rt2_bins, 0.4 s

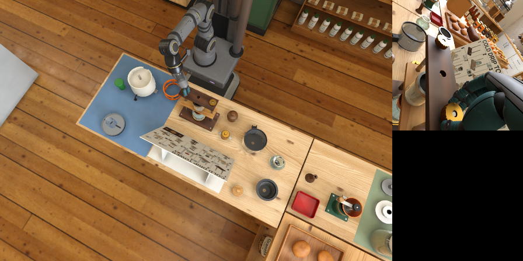R 437 89 270, 0 0 -100, 65 76 0, 21, tips 12 22 104, 19 56 106, 3 57 105. Base. Camera 848 397 1346, -23 -15 -96, -46 89 -3

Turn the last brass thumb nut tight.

0 128 128 128 128 128 64 247 129 132 126 128 127 127 128 126 127 128 128 128
